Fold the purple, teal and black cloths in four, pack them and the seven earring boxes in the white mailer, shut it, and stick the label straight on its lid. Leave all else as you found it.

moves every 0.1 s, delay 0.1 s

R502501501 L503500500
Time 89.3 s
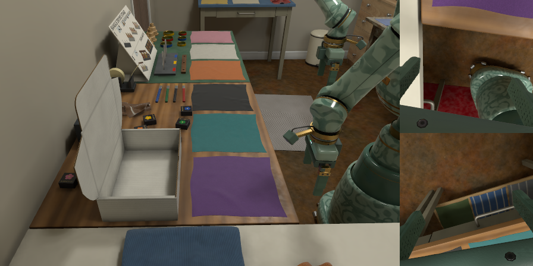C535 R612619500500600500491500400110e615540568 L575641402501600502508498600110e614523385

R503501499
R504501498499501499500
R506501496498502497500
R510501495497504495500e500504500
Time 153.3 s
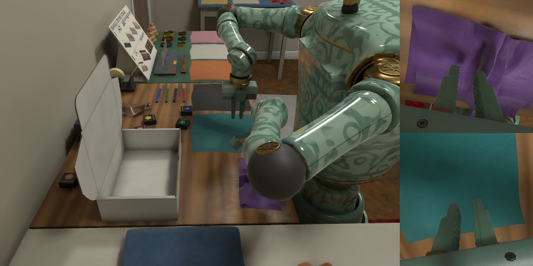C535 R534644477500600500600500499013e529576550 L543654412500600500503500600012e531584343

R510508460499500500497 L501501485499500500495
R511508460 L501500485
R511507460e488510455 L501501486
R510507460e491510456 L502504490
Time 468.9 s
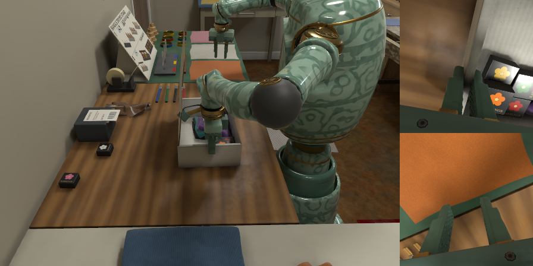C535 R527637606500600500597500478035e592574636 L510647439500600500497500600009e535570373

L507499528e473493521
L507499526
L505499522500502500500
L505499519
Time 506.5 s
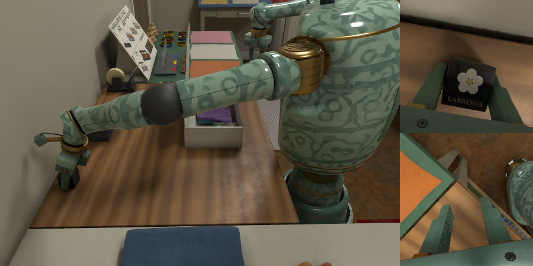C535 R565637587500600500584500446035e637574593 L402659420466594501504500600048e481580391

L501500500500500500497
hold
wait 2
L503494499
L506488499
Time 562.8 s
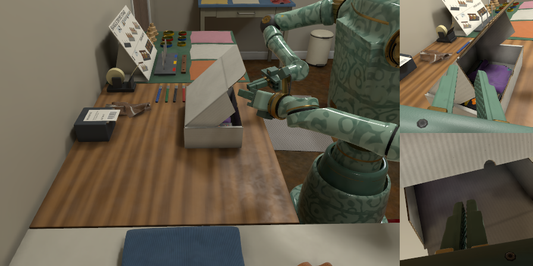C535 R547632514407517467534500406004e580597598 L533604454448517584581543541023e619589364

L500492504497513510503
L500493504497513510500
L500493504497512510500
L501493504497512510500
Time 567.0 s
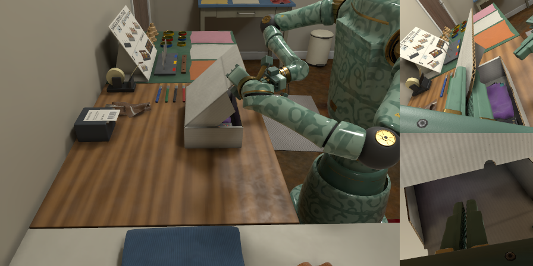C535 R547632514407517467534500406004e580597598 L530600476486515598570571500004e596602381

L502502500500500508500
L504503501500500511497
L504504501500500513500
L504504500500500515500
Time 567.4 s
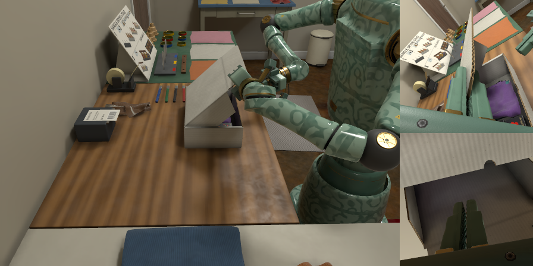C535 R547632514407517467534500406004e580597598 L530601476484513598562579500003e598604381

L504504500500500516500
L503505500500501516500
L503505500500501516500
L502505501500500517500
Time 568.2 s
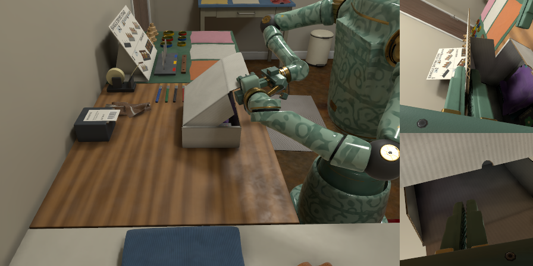C535 R547632514407517467534500406004e580597598 L533606476480505598520598499006e603612382

L500505501502500517500
L500504501502500517500
L500504501501500517500
L500504501501500517500
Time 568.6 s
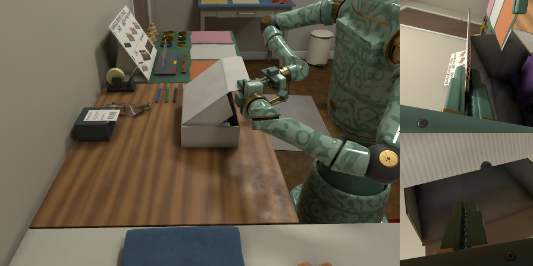C535 R547632514407517467534500406004e580597598 L533608476480500598496600499006e606617385

L500505500501501517500
L500504500501501515500
L499503501501500513500
L499502501502500511500
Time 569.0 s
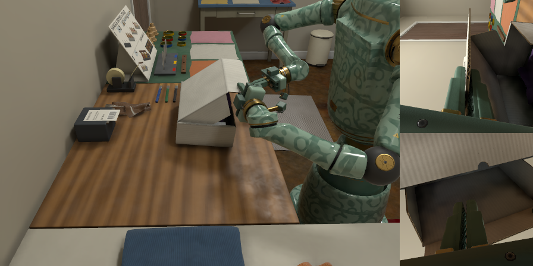C535 R547632514407517467534500406004e580597598 L532611476481496598473596499005e607621388

hold
L500500500501500503500
hold
hold
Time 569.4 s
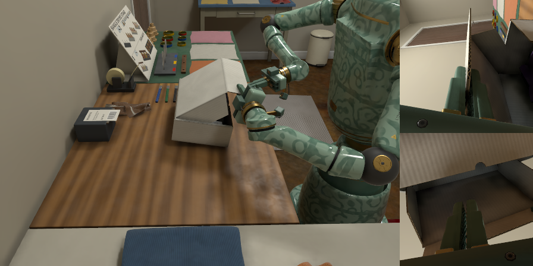C535 R547632514407517467534500406004e580597598 L532611476481493598464593500005e607623390

hold
L501498500
R500499504500499499500
R500497511499497497500e508489518
R500495521500495495500e517481533
R500492529500492494500e528473545
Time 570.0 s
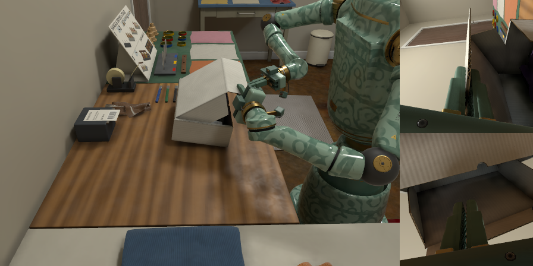C535 R547631516408519465536499407004e581594601 L532611476481493598464593500005e607623390

R500488533500491494500e539470549
R500482534501491496500e547469547
R499477531501490500500 L501499500501500501500
R498473527502489503500
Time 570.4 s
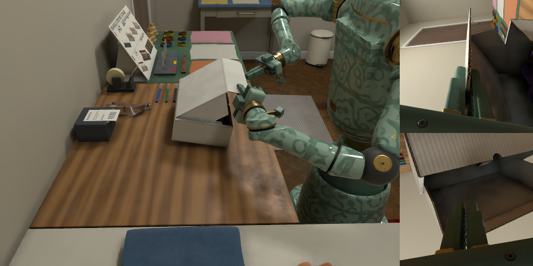C535 R547626530415526454547497412004e597582621 L532611476481493598464593500005e607622390

R497471522504488505500
R495472515505488507500
R493475509506488507500
R491479504507488507500
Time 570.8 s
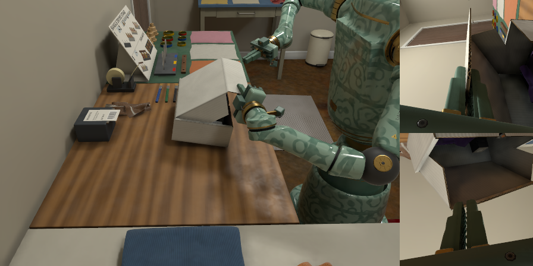C535 R545614540422523441561506421004e617572632 L532611476481493598464593500005e607622390

R490481500508487507500
R489483497508488507500
R487485494508488506500
R486487491508488506500
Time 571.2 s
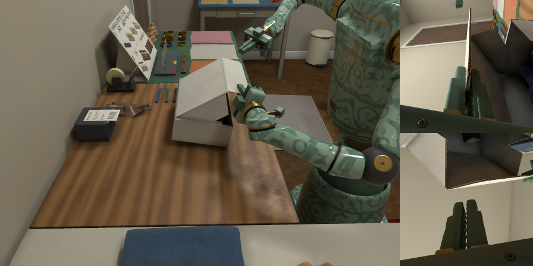C535 R541605541432523430573521435004e620569633 L532611476481493598464593500005e607622390

R485489489509488505500
R485491488509488504500
R484492487509488504500
R483494486509488504500e475498488
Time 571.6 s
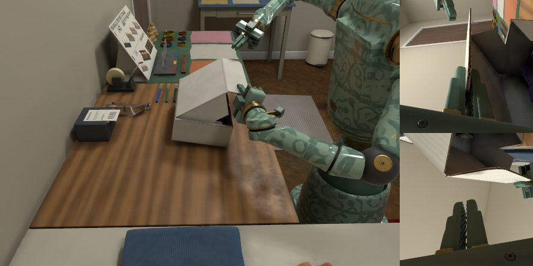C535 R535601537443527423581534452004e612565630 L532611476481493598464593500005e607622390

R482495484510487503500e473498486
R482497484510488501500e472495483
R482498483510488501500e471491480
R482502482510488500500
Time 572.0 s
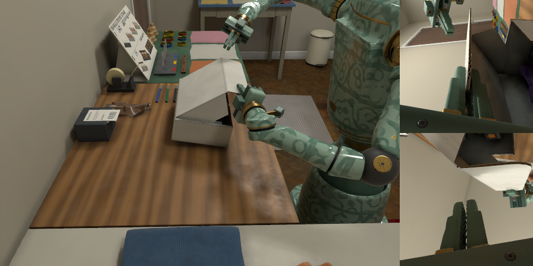C535 R526598530459538417587544476004e601564624 L532611476481493598464593500005e607623390

R482504481510489498500
R482506481511489497500
R483508482512490497500
R484511482512491496500
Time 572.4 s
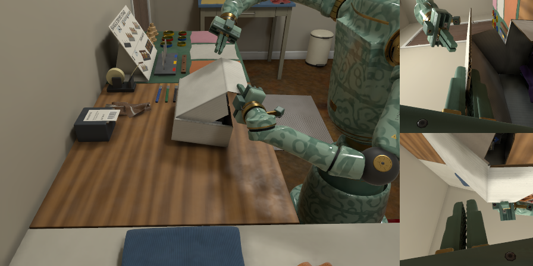C535 R517600521475552418590543500004e586560612 L532611476481493598464593500005e607622390

R485513483512492494500
R485515483512493493500
R485516483513494494500
R486516483514495493500
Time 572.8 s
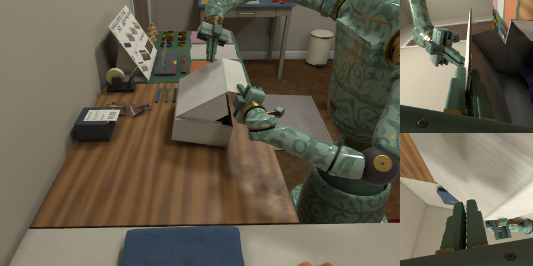C535 R510606514491567427592534519004e574557595 L532611476481493598464593500005e607622390

R487516484514497493500
R489514486513499495500
R491511489512499497500
R494507493509500498500
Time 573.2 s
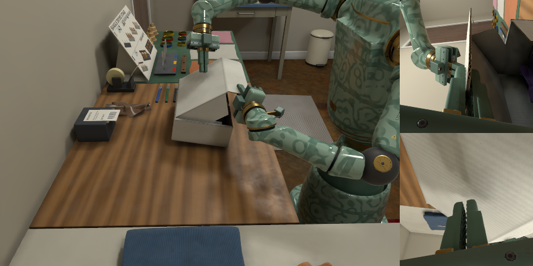C535 R504613507503581442593519530004e566557573 L532611476481493598464593500005e607623390

R497504496506501499500
R499501499
R500500500501500500500
hold
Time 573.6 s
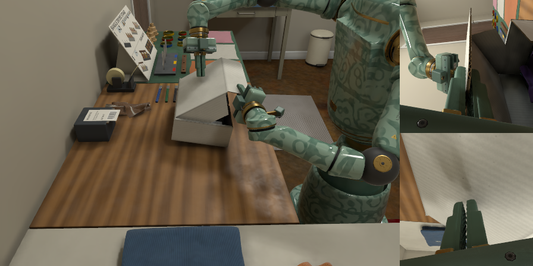C535 R503616504505586450594514532004e565558563 L532611476481493598464593500005e607623390

hold
R499503500
R498507500
R500507500
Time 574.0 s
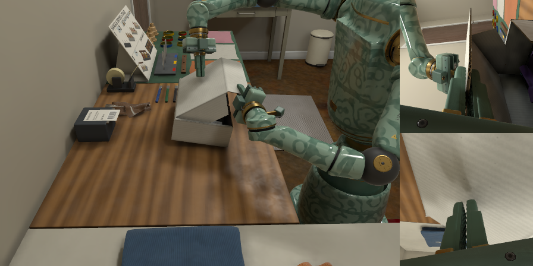C535 R502616505505586450594513532004e565559562 L532611476481493598464593500005e607622390

R502504500
R503503500
R503504499
R503504499
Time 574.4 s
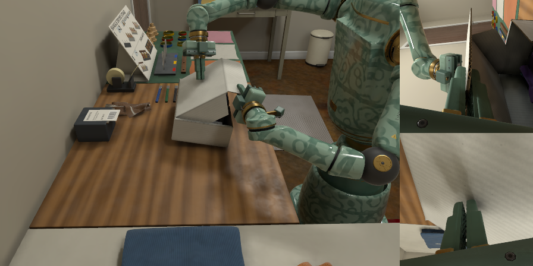C535 R502619505505586450594514532004e565560563 L532611476482494598465593499005e607622390

R504505500
R504504500
R504503500
R504503500
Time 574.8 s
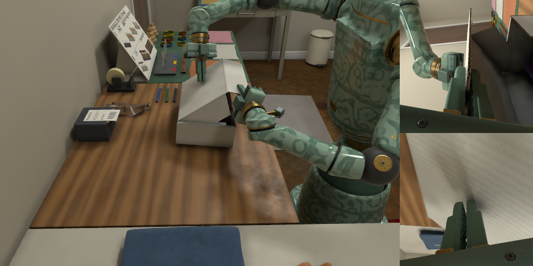C535 R503621505505586450594514532004e565560564 L532612476482494598465594499005e607622390

R504503500
hold
R502501500
hold
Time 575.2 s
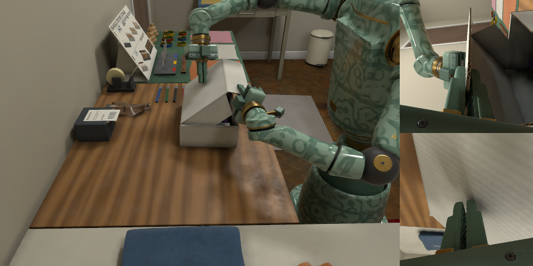C535 R504622505505586450594514532004e565560565 L532612476482494598465594499005e606622390

hold
hold
R502500499 L500499500502499503500
L500499500502499506500
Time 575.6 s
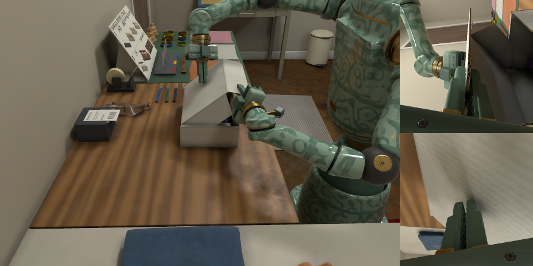C535 R504622505505586450594514532004e565560566 L532612476482494598464593499005e606622390

R502500500 L500500501502499508500
R502500500 L499501501502499510500
R502501500 L499502501502500513500
L499502501501500514500
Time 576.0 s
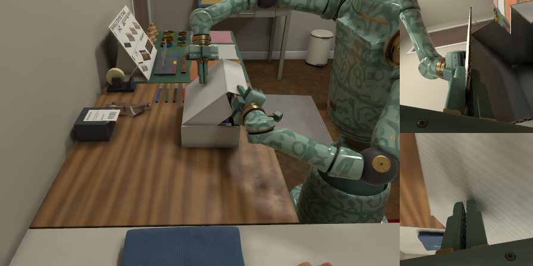C535 R505622505505587450594514532004e565560566 L532613476483491598454589500005e607624391

L499502501501500515500
L499502501502500515500
L498502501502500515500
L498502501502500515500
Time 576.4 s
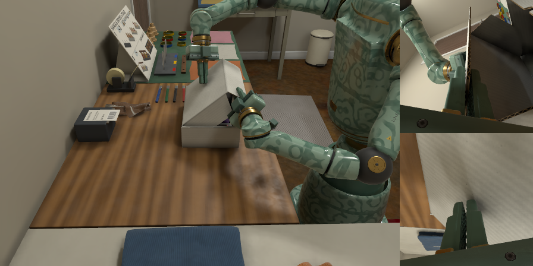C535 R505623505505587450594513532004e565560566 L531615476485488598437578500005e606626394

L498502501502500515500
L498501501501500515500
L499501501501500514500
L499501501502501513500
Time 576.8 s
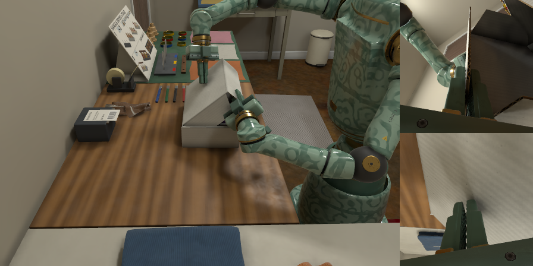C535 R505623505505586450594513532004e565560566 L529616476487485598422563499005e605627397

L499500501502501511500
L499499501501500509500
hold
hold
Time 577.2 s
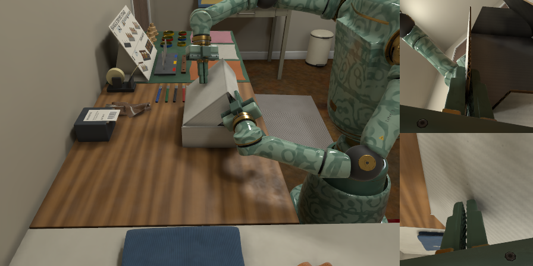C535 R505623505505586450594513532004e565560566 L529617476489483598415552499005e604628400

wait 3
L502498501
hold
L501497501
hold
